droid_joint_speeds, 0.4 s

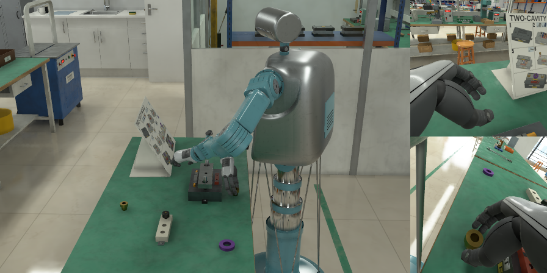R joints 41 -7 -91 76 64 -51 -16, 174 193 29, -30 -3 -95, -13 99 0, 42, tips 15 18 125, 24 75 126, 6 75 125. L joints -14 76 -29 130 -15 -32 136, 374 269 147, 30 -62 -73, -90 -44 0, 29, tips 15 -25 124, 23 -68 125, 7 -69 125. Torso joints 379. Base. Camera -476 1826 983, 40 -83 -38, -90 -43 -1

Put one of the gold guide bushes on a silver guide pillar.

[0.00, 0.00, 0.00, 0.00, 0.00, 0.00, 0.00, 0.87, 0.000, 0.020, -0.004, -0.002, -0.011, -0.002, 0.000, -0.013, -0.004, 0.00, 0.00, 0.00, 0.00, 0.00, 0.00, 0.00, 0.70, 0.000, 0.000, 0.000, 0.000, 0.000, 0.000, 0.000, 0.000, 0.000, 0.000, 0.000, 0.000, 0.000]
